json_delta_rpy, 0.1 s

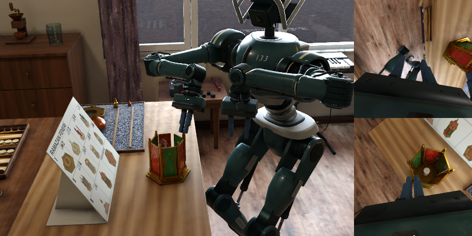R 445 18 175, 48 30 -83, 53 -85 1, 7. L 338 192 197, 0 0 -100, 60 -80 0, 40. Base. Camera 1232 1194 880, -49 -76 -42, -83 56 -3

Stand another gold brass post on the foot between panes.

{"right": {"position": {"x": -0.1, "y": 0.0, "z": -2.4}, "grip": 0.00}}
